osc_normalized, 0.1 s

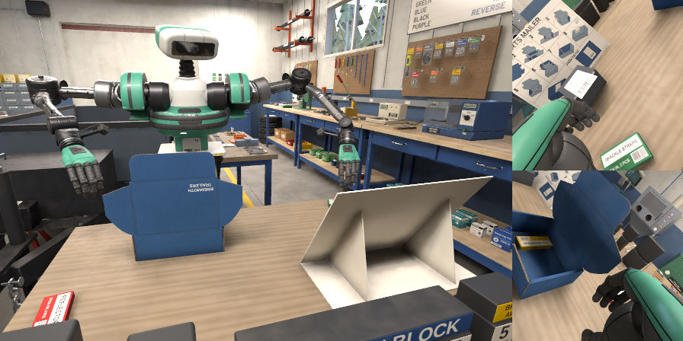R 426 -279 967, 13 9 -99, 83 54 16, 39, tips 15 20 124, 21 74 125, 4 74 125, -13 74 122, -28 77 109. L 338 554 909, 0 0 -100, -92 38 0, 79, tips 15 0 125, 21 -94 126, 4 -94 126, -12 -94 122, -27 -92 108. Base. Camera 1259 -1 1252, -93 22 -29, 23 97 0

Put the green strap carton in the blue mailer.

[0.000, 0.000, 0.000, 0.000, 0.000, 0.000, 0.18, 0.000, 0.000, 0.000, 0.000, 0.000, 0.000, 0.000, 0.000, 0.000, 0.000, 0.000, 0.000, 0.000, 0.000, 0.000, -0.004, 0.006, 0.001, 0.000, 0.000, 0.000, -0.64, 0.000, 0.000, 0.000, 0.000, 0.000, 0.000, 0.000, 0.000, 0.000, 0.000, 0.000, 0.000, 0.000, 0.000, 0.000, 0.000, 0.000, 0.000]
